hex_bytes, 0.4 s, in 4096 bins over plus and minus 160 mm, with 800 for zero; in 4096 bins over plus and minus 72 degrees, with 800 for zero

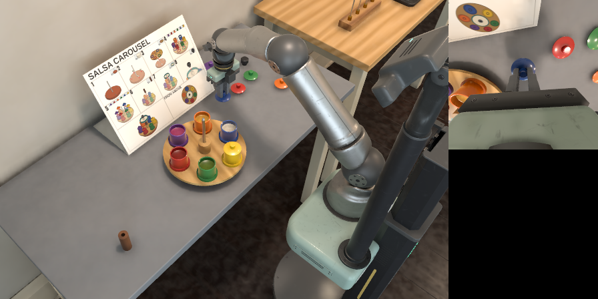R 0 1123 1164, -1 100 1, 72 0 69, 17. Base. Camera 1203, 0 78 63, 100 0 0

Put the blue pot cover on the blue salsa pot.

4FB5AD589801800752FFF800800800
